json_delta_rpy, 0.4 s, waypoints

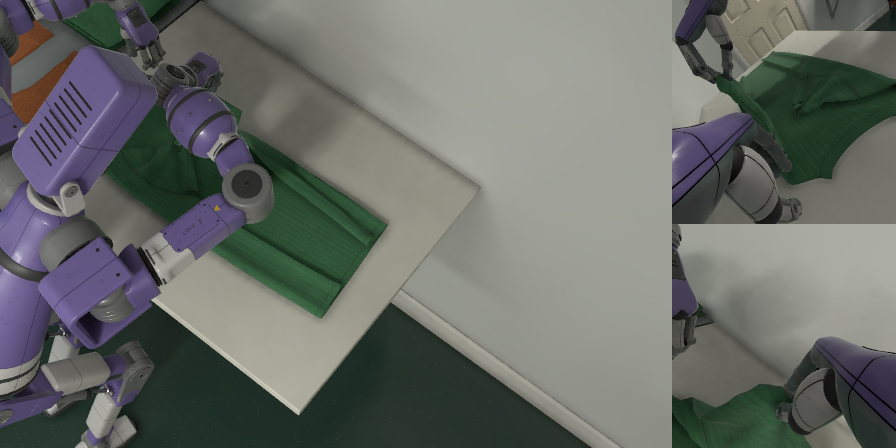R 550 147 978, 23 9 -97, 91 34 25, 0, tips 14 45 122, 16 58 126, 4 54 124, -13 50 122. L 516 348 897, 0 0 -100, -8 100 0, 32, tips 15 -23 124, 21 -70 125, 4 -71 125, -12 -71 122. Base. Camera -159 -859 2507, 40 31 -86, 75 -66 11

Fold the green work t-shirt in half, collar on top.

{"right": {"position": {"x": -55.9, "y": -15.9, "z": -49.9}, "rotation": {"roll": 1.1, "pitch": -3.5, "yaw": 6.9}, "thumb": {"thumb_x": 4.6, "thumb_y": 21.8, "thumb_z": -11.3}, "index": {"index_x": 3.6, "index_y": -21.8, "index_z": -9.2}, "middle": {"middle_x": 0.7, "middle_y": -5.6, "middle_z": -2.5}, "ring": {"ring_x": 0.0, "ring_y": 0.3, "ring_z": 0.0}}, "left": {"position": {"x": 0.1, "y": -0.1, "z": 0.3}, "grip": 0.34, "thumb": {"thumb_x": 0.2, "thumb_y": -0.5, "thumb_z": 0.1}, "index": {"index_x": 0.0, "index_y": -0.1, "index_z": 0.0}, "middle": {"middle_x": 0.0, "middle_y": -0.1, "middle_z": 0.0}}, "base": {"forward": 0.1, "left": -0.2, "turn_left": 0.0}}
